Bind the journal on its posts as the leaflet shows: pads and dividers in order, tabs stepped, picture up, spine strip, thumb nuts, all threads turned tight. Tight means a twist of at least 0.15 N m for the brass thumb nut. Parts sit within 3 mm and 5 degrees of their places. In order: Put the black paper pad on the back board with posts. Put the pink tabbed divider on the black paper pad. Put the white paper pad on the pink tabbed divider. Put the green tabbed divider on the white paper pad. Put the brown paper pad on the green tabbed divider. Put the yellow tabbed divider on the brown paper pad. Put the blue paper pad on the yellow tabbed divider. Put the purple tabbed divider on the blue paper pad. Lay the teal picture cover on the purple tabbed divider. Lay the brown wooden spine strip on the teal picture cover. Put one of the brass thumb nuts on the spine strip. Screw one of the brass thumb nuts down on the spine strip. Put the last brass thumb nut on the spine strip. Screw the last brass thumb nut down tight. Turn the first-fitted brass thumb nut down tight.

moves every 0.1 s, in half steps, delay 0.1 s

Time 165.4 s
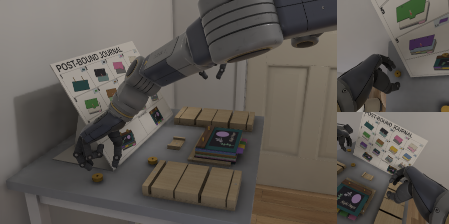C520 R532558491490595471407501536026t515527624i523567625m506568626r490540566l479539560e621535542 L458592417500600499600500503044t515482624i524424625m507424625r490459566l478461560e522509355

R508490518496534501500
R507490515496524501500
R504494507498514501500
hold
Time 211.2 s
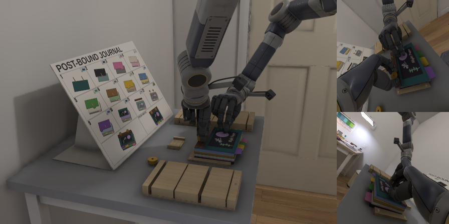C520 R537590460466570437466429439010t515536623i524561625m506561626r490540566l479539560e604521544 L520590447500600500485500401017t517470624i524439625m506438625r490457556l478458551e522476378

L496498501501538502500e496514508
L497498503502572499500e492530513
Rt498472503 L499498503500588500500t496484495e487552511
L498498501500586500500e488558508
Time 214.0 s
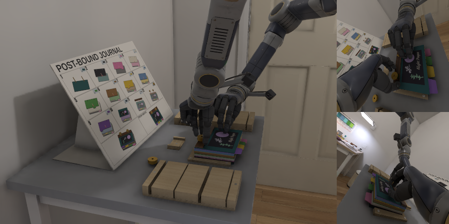C520 R537590460466570437466429439011t515535623i524561625m506561626r490540566l479539560e604521544 L520589447501600501527500404042t515482624i524425626m506425626r490460566l479461560e521477374

Rt499470503 L500500500500406500500e489540512
Rt499471503 L501502497498406501500e480582490
L501502497498408501500e480614485
L502502499497408499500
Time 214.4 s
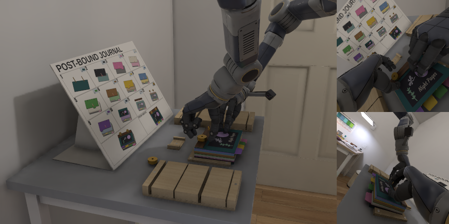C520 R537590460466570437466429439011t515535623i524561625m506561626r490540566l479539560e604521544 L520589447500600501584501446042t515482624i524425626m506425626r490460566l479461560e520484378

Rt499472503 L500502500497406499500
L501500502498412501500
L503500501498446501500
Rt499473504 L503502501498482501500
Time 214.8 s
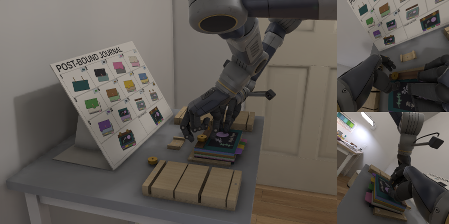C520 R537590460466570437466429439010t515536623i524561625m506561626r490540566l479539560e604521544 L520589447500600500600500508042t515482624i524425626m506425626r490460566l479461560e519502384

hold
L500500500
Le501496502
hold
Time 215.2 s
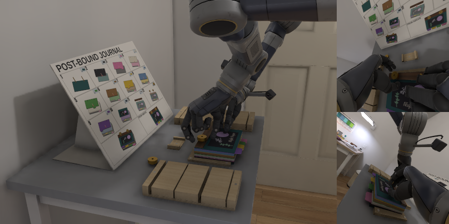C520 R537590461466570437466429439009t515536623i524561625m506561626r490540566l479539560e604521544 L520590447500600500599500512042t515482624i524425626m506425626r490460566l479461560e519504386

Rt499471503
hold
Lt500495500i500506500m500506500
hold
Rt499470502 Lt500495500i500506500m500506500
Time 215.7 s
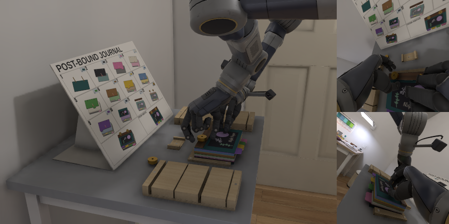C520 R537590461466570437466428439010t515536623i524561625m506561626r490540566l479539560e604521544 L520590447500600500599500511039t515481624i524427626m506426626r490460566l479461560e519503387

Lt500496500i500506500m500506500
Rt498470503 Lt499496500i500506500m500506500
Rt498470503 Lt499496500i500507500m500506500
Lt500496500i500507500m500506500
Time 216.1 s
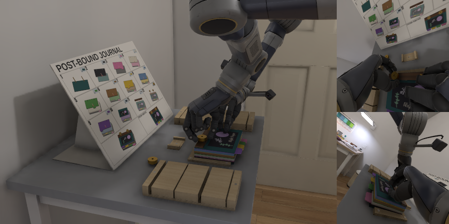C520 R537590460466570437466429439010t515536623i524561625m506561626r490540566l479539560e604521544 L520590447500600500599500511023t515474624i524436626m506436626r490460566l479461560e519503387

Lt500495500i500502499m500502499
Lt500496499i499503498m500503498
Rt499471503 Lt501490497i499506498m500506497r500500498l500500498
Lt502484495i498510497m500509496r500500497l500500497
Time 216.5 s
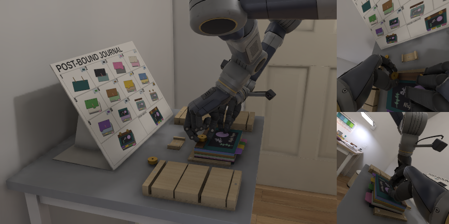C520 R537590460466570437466429439010t515536623i524561625m506561626r490540566l479539560e603521544 L520590447500600500599500511019t515472624i524438625m506438626r490460566l479461559e519503387

Lt502483495m499510496r500500497
Rt499472503 L502500499502520499500r500500497l501499497
L502500499502558499500r500500497e494466462
L502498499500582500500r500500497l501499498
L502498499500590500500t500484495m500508497r500500497l500500498e499454435
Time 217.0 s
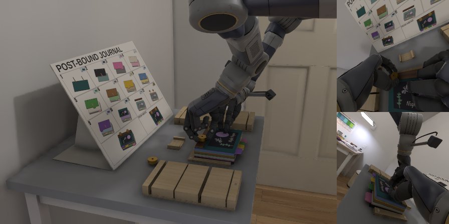C520 R537590460466570437466429439010t515536623i524561625m506561626r490540566l479539560e604521544 L520590447500600500600500491017t516471624i524439625m505439625r490460562l479460555e518500383

Rt499472504 L502500499500592500500e504452435
Rt499473504 L502500499500592500500i499510497m501507497r500499497l500500498e507462439
L501498497502570499500
L501498497502532499500
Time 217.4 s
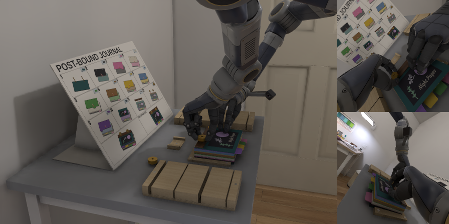C520 R537590461466570437466429439010t515536623i524561625m506561626r490540566l479539560e604521545 L520590447500600499571500429017t517471624i524439625m506439625r490460559l479460553e519490369

Rt498472503 Lt497485495r499499499l500499499
hold
Rt498471503
L502500499502516499500r500499499l500499499
